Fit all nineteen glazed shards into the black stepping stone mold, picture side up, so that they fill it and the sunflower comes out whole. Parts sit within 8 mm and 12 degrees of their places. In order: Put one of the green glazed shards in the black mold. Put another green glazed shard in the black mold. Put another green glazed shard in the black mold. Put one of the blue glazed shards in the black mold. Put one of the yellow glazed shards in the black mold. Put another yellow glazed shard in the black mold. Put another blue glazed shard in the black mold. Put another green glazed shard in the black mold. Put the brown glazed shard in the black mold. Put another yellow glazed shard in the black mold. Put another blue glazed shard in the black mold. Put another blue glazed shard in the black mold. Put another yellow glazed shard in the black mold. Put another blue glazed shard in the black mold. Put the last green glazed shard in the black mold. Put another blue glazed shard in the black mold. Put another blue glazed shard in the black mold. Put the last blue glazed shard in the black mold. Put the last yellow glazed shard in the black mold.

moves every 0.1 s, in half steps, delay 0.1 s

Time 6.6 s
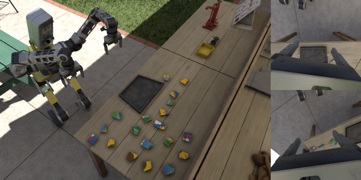C551 R410731451500600500576500565110e340692458 L467729523500600500576500565110e436695584

hold
R500494500 L500494500
R500480500e500482500 L500480500e500482500
R500464500e500464500 L500464500e500464500
R500454500e500456500 L500454500e500454500
R500456500e500458500 L500456500e500456500
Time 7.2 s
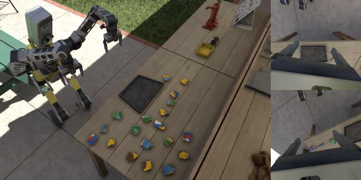C551 R410724451500600500576500565110e340686458 L467722523500600500576500565110e435688584

R500466500e500458498 L500464500e500460502
R500482500e498472498 L500482500e503476503
hold
hold
hold
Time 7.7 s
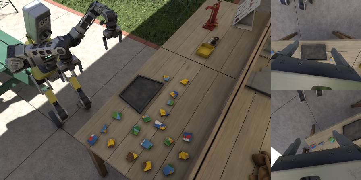C551 R410720451500600500576500565110e340680458 L467717523500600500576500565110e436683584

hold
hold
B501500504
B504500513
B508500525
L502500502 B513500537
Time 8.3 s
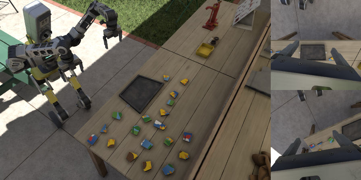C551 R413719452500600500574500567110e342680458 L468717525500600500574500567110e435683585

R502500502 L500500502 B516501547
L500500502 B519501556
B521501565
B524501571
B525502575
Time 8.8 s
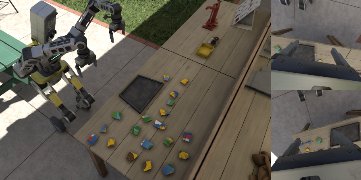C551 R436719463500600500559500581110e363680454 L475717546500600500559500581110e431683597

L500500502 B526502578
R500500502 B526502579
B526502578
B525502575
B523502570
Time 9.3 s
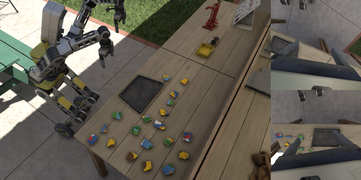C551 R466719489500600500531500595110e402680458 L477717579500600500531500595110e418683616

B520501563
B518501555
L500500498 B515501545
R500500498 B512501534
L502500498 B508500523
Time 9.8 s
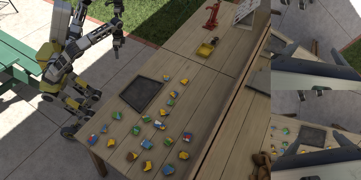C551 R478720507500600500513500599110e420680465 L473717598500600500513500599110e409683623

B504500512
R499500496 B504500501
R500500498 B512500493
B525499486
R506502499 B538499481
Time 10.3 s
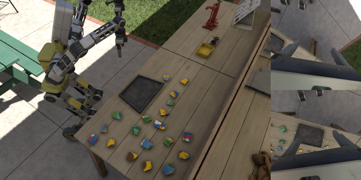C551 R483719509500600500511500599110e426680466 L476717600500600500512500599110e410683624

B549499477
L503500497 B556499473
B562498469
L502500498 B565498467
B566498467
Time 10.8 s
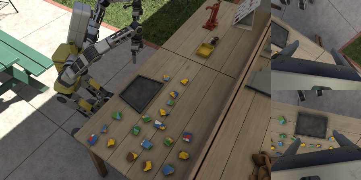C551 R513719490500600500522500597110e452680454 L516717581500600500523500597110e455683612

B564498468
B560498470
B554499473
B546499477
B536499482
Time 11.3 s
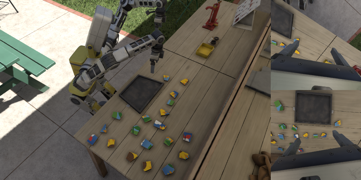C551 R538719471500600500532500595110e472680443 L550717562500600500532500595110e488683600

L497500503 B525500488
B512500494
hold
hold
hold
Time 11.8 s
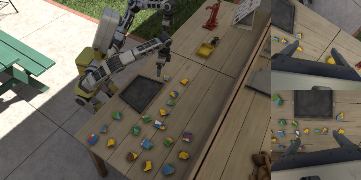C551 R545719465500600500535500594110e480680437 L560717555500600500535500594110e503683594

L502500500
hold
hold
hold
R493510487500506500460 L494512512500500500460
R484522473500516500460 L487526525500500500460
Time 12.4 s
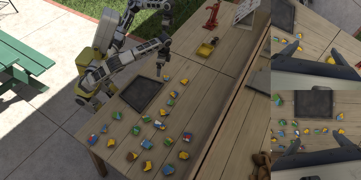C551 R544720464500600500536500593108e479680436 L559718556500600500535500594101e502684595

R468540448500530500460 L476546548500500500460
R455560426500544500487 L468562569
R443582410500560500500e443498400 L461578582500502500500e459572581
R440594405500570500500e447518391 L458584585e447570573
R446592414500566500500e457536397 L461576574e454576561
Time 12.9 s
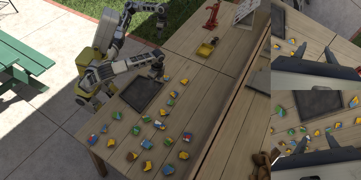C551 R534735447500600500569500573064e469678420 L552733572500600500536500593061e496695609

R453580427500560502500e464544414 L467566563e459566546
R458574431500556502500e467546423 L472564558502502502500e449538530
R458576430500556500500e465556424 L470566558e437516522
R455580426500558500500e459564425 L468570558e432504515
R452584423500562500500e452578425 L468582548e436498508
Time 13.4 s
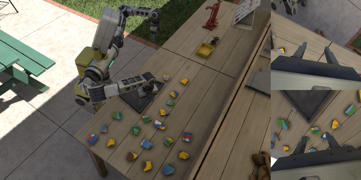C551 R522757427500600501597500526064e459690396 L543751588500600500537500593061e482709621

R445594412498568500500e442592425 L468600523500502502500e454496504
R442596404498570500500e432596433 L476602483
R445582408500562500500e427584451 L495582431
R454562424500548500500e438562469 L512556397500500500500
R471540451500530502500e457538483 L520534387500502500500
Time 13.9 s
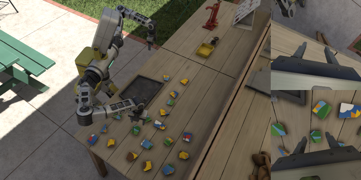C551 R507780403501600500595500468064e443712378 L538775583500600500538500592061e476711622

R481522471500516502500e475526491 L521522391
R493510485498508500500e487516495 L520514397
L519506401e611634447
L522502399e605598427
L527500383500502498500e606554413
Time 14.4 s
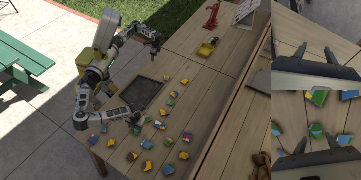C551 R504785398500600500590500457064e436719375 L544779555500600500539500592061e505741616

L527502371498504500500e603522399
L528500369e592496398
L528500369e580472398
L528500369e568456399
L530500368498502500500e558452391
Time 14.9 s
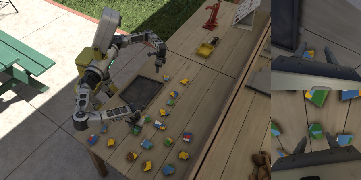C551 R504785398500600500590500457064e436719375 L552779522500600501540500592061e531746590

L530500368e546468383
L530500368498502498500
L530502368498502498500
L530506368
L530512366498502500500
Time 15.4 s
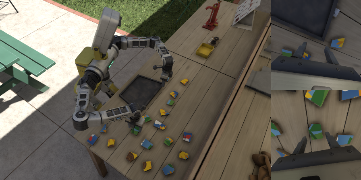C551 R504784398500600500590500457064e436719375 L561779483500600501541499591061e543738551

L529516371
L527520383496504501500
L523522401
L517520431
L511514457498500498500
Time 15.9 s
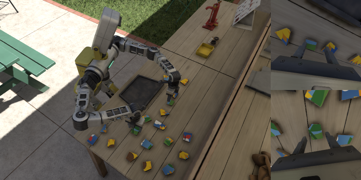C551 R504785398500600500590500457064e436719375 L567783457500600501543499590061e537736523

L506508482
L503504493
hold
hold
R500506500500500500497
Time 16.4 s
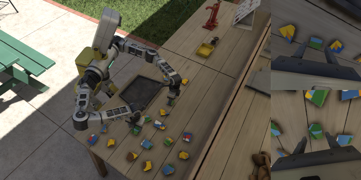C551 R504785398500600500590500457064e436719375 L568784453500600500543500590061e534736516

R500514500
R498522500
R498526500
R500524498
R500518498
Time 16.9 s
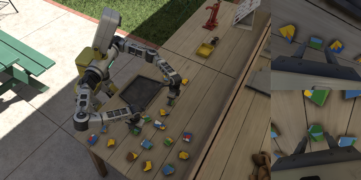C551 R504789398500600500590500457061e437720375 L568784453500600500543500590061e534736516

R500510500
R500504500500500500477
hold
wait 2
R502498500
R502480500
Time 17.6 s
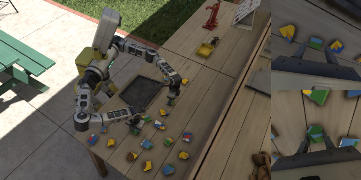C551 R504791397500600500590500457047e437721375 L568784453500600500543500590061e534736516

R501462504
R498456517500506500500
R495460534500516500500
R494466563500530500500
R490474592502546500500e529468512
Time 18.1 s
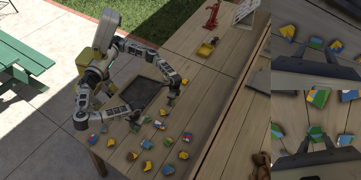C551 R504783401500600500588500452047e437719375 L568784453500600500543500590061e534736516

R488482613502562500500
R486492622500574500500
R485498626500580502500
R486500628502584500500e582452545
R486500628502586500500e587448558
